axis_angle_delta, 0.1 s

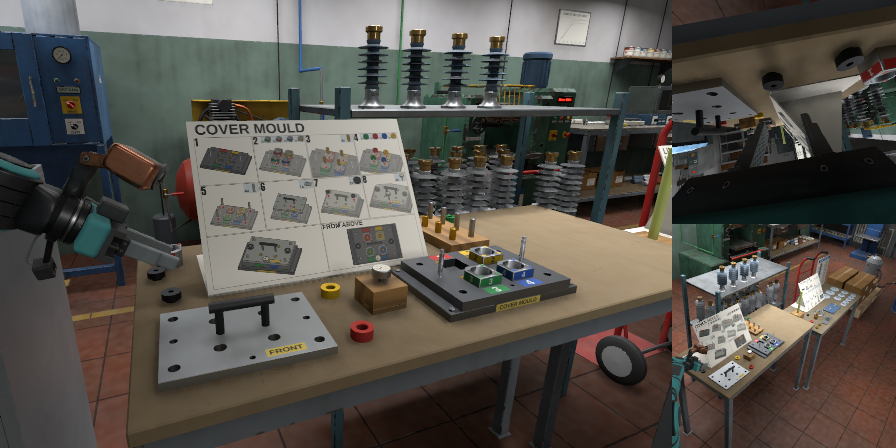R 635 64 76, 78 -33 -54, 39 92 0, 46. Base. Camera 320 -503 315, 76 58 -30, 61 -79 1

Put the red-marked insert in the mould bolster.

position: 1.0 1.6 3.1; rotation: 0.18 0.36 -0.91 11.5; gripper: 4.9
base: 0.0 0.0 0.0
